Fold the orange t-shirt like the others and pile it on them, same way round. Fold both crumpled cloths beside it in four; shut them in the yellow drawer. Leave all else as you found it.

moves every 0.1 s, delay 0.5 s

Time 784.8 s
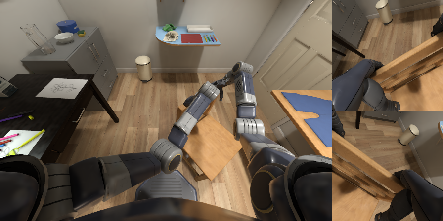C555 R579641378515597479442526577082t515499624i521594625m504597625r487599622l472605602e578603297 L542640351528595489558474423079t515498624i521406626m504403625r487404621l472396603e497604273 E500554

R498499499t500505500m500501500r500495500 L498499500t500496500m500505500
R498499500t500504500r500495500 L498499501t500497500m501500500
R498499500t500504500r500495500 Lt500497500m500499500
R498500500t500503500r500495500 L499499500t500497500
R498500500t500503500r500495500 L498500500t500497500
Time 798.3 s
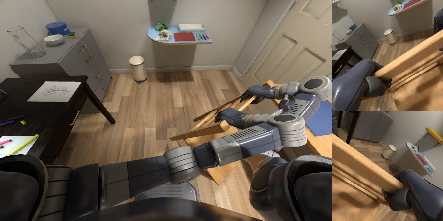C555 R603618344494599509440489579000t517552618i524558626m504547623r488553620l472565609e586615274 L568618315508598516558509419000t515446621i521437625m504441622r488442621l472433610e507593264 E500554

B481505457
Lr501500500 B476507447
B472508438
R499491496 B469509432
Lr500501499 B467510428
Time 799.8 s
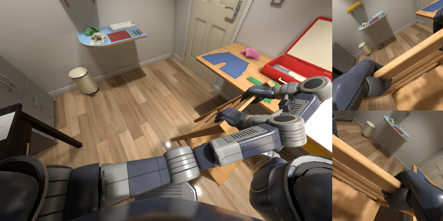C555 R603618344494599508439489579000t517551618i524557626m504547623r488553620l472565609e586615275 L568618315508598516558508419000t516446621i521437625m504442622r488443620l473433610e506593264 E500554

Lr500502499 B498500493
B499498490
Lr499500500 B497495477
B495492463
Lr500501500 B493489450
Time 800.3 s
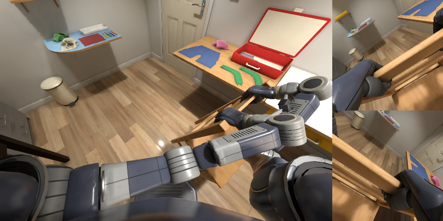C555 R603618345494599508440490579000t517550619i524556626m504547622r488552620l473565609e586615275 L568618315508598515558508419000t516447621i521438624m504442622r488442621l472433610e506593264 E500554

Lt504476485i499519493 B491487440
Li499520493l501504500 B490485433
B489484429
B489484427
Lt504474484i499518494r500501500 B489485427
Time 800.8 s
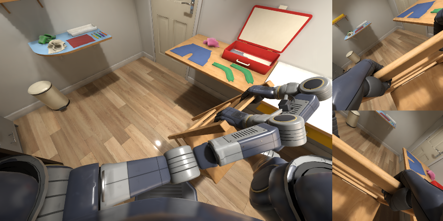C555 R603618344493599510439488578000t517551618i524558626m504548623r487553620l472566609e587615273 L568617315507598516559509420000t515446621i521437625m504442622r487442621l472432609e507593263 E500554

B490486431
Lr500499500 B491487437
Lt504473483 B492488445
B494490456
Lr500502499 B496493469
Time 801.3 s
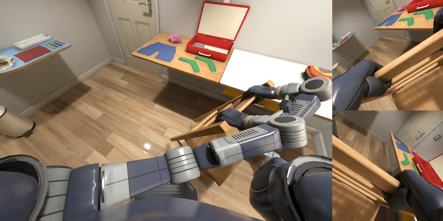C555 R603618344493599509440489579000t517550619i524557626m504547623r488553620l472565609e586615274 L568618315508598516558509419000t516447621i521438624m504442622r488442621l472432610e506593263 E500554

B498496482
hold
hold
hold
hold
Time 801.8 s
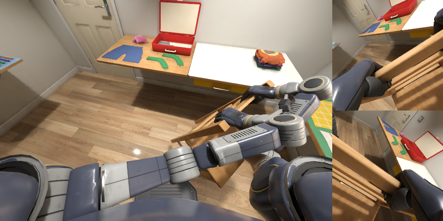C555 R603618344494599508440490579000t517550619i524557626m504547623r488552620l472564609e586615275 L567618315508598516559508419000t515448621i521438625m504442622r488441621l472432610e506593264 E500554

hold
hold
hold
hold
hold
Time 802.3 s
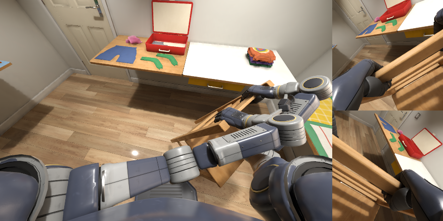C555 R603618344494600508439490579000t517550619i524557626m504547623r488552620l472564609e587615274 L568618315508598516559508419000t515448621i521438625m504442622r488442620l472432610e507593264 E500554

hold
R498490497501500500500 L497493497500500500500 B500500497
B500498487
B500495471
B499492455
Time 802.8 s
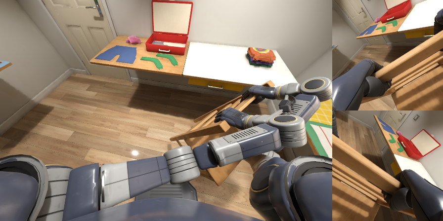C555 R603618344493599509440488579000t517550619i524557626m504547623r488553620l472565609e586615274 L568618315508598517558509419000t515448621i521438625m504442622r488442620l472432610e507593264 E500554

B498490443
L500494495500500499500t504476485i499520492r501503499 B498489436
B499489433
Lt504474484i500519493l501503499 B499489436
Ll501504499 B499490445
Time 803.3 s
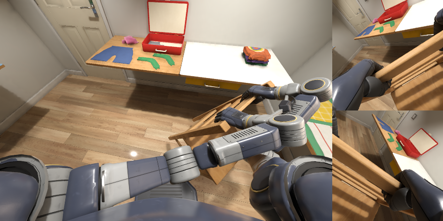C555 R603618344492599510439487578000t517550619i524558626m504547623r488553620l472565609e587615274 L568617315508598516558509419000t515447621i521437625m504442622r487442620l472432610e508593263 E500554

B499493457
Lt504473483l500502500 B499496472
R495490499t503521487r500499500 B499498489
Ll500503500
hold
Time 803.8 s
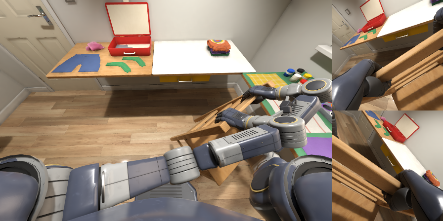C555 R603618344492599510440487579000t517550619i524556626m504547622r488552620l473564609e586615274 L568618315508598516558509419000t515447621i520438624m504442622r488443620l472432610e506593263 E500554

hold
hold
R500490496499500499500
hold
hold
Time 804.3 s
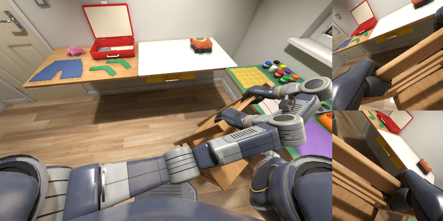C555 R603618344493599509440489579000t517548620i523555626m504546622r488552620l473564609e586615275 L568618315508599515558507419000t516448622i522438624m504442622r488443620l472432610e506593264 E500554

hold
hold
R502491498500500500500 L500494498
R505492498501500500500 L504495498
R507492498 L506496497e507486495
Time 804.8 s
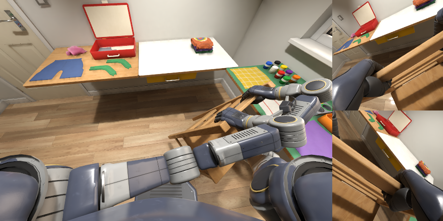C555 R603618344491599511439486578000t517549619i523556626m504547623r487552620l472564609e586616274 L568618315507598517558510419000t516447621i522437625m504442622r488442620l472432610e507593263 E500554

R506492498 L505496497e507487495
R504493497 L503496496e505489497
R502493497 L501496496
R500494497 L499496497
R498495498 L497497497
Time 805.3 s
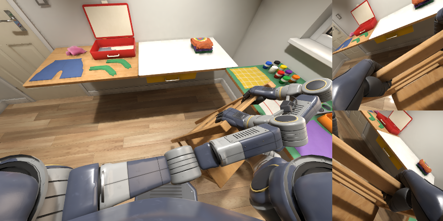C555 R605618344492599510439487579000t517548620i523556626m504546622r488552620l473564609e587615274 L569618315508599515558508419000t516448621i522438624m504442622r488443620l472432610e508591263 E500554

R498496498 L496498498
R498497498 L496498498
R498496498 L496498498501500500500
R498496498 L497498497e500496505
R498495498 L497497496e500496507
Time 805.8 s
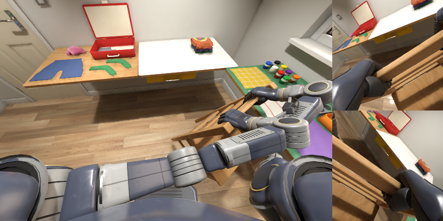C555 R607620344491599511439486578000t517548620i523556626m504546622r488552620l473564609e587615274 L572620315508598516558509419000t516448621i522438625m504442622r488443620l472432610e509588261 E500554

R498494498 L497496497e500496505
R497493499 L496494499500500499500e500497502
R495491501498500498500 L494493501e500499501
R492490505 L491492504500500499500e498501502
R489490508498500498500 L489492508499500499500e496502503
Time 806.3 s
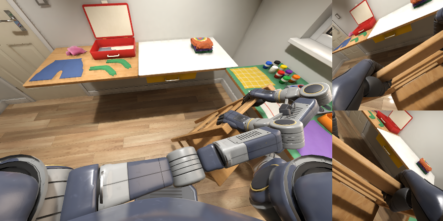C555 R607623345492599511439487578000t517548620i523556626m504546622r488552620l473564609e586616273 L572623315508598516558509419000t516447621i522438625m504442622r488443620l472432610e509590262 E500554

R488490511 L487493511e496503502
R487490511499501498500 L487493512500499499500e497503501
R487490511 L487493511e498502500
R487489511499500498500 L487493511501500499500
R487490511 L488493511500500499500
